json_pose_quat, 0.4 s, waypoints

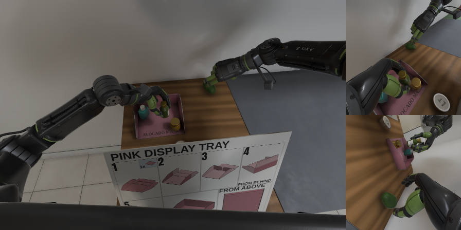R 599 -171 104, 49 18 -85, -35 94 -1, 76, tips 15 1 124, 24 92 125, 7 92 125, -10 40 66, -21 39 60. L 432 47 110, -16 -44 -88, -94 33 0, 26, tips 15 -26 124, 24 -66 125, 6 -68 125, -10 -43 56, -22 -42 51. Base. Head 2 56. Camera 95 2 574, 56 2 -83, 3 -100 0
{"right": {"position": [0.599, -0.171, 0.104], "rotation": [0.269, -0.175, 0.946, 0.044], "gripper": 0.076, "thumb": [0.015, 0.001, 0.124], "index": [0.024, 0.092, 0.125], "middle": [0.007, 0.092, 0.125], "ring": [-0.010, 0.040, 0.066], "little": [-0.021, 0.039, 0.060]}, "left": {"position": [0.432, 0.047, 0.110], "rotation": [0.199, 0.562, -0.790, 0.139], "gripper": 0.026, "thumb": [0.015, -0.026, 0.124], "index": [0.024, -0.066, 0.125], "middle": [0.006, -0.068, 0.125], "ring": [-0.010, -0.043, 0.056], "little": [-0.022, -0.042, 0.051]}, "base": [0.000, 0.000, 0.000], "head": [0.034, 0.973]}

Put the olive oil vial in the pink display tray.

{"left": {"position": [0.431, 0.047, 0.070], "rotation": [0.199, 0.562, -0.791, 0.139], "gripper": 0.012, "thumb": [0.016, -0.046, 0.118], "index": [0.022, -0.058, 0.123], "middle": [0.006, -0.058, 0.122], "little": [-0.021, -0.041, 0.051]}}
